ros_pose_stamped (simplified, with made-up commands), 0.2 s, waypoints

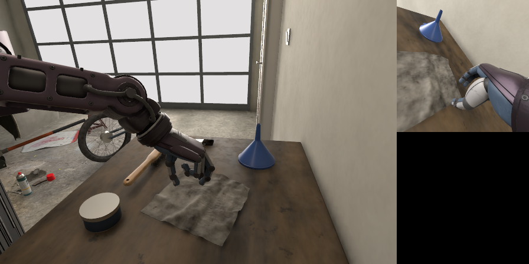R 387 -534 116, 0 0 -100, 91 -41 0, 37, tips 13 14 105, 20 64 105, 5 64 106, -8 34 56, -18 33 50. Camera 213 -872 381, 47 79 -40, 85 -53 -4
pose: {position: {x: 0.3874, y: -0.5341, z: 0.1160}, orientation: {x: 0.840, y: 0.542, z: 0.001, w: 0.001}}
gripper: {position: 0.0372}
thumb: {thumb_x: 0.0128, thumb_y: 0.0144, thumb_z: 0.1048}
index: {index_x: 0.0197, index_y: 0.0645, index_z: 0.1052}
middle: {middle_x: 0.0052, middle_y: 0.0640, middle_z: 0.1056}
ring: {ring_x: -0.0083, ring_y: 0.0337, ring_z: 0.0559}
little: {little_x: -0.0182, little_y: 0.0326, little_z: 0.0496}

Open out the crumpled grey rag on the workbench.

pose: {position: {x: 0.4209, y: -0.5271, z: 0.1007}, orientation: {x: 0.823, y: 0.567, z: 0.001, w: 0.001}}
gripper: {position: 0.0264}
thumb: {thumb_x: 0.0128, thumb_y: 0.0204, thumb_z: 0.1048}
index: {index_x: 0.0197, index_y: 0.0595, index_z: 0.1052}
middle: {middle_x: 0.0052, middle_y: 0.0580, middle_z: 0.1056}
ring: {ring_x: -0.0083, ring_y: 0.0336, ring_z: 0.0557}
little: {little_x: -0.0181, little_y: 0.0326, little_z: 0.0502}
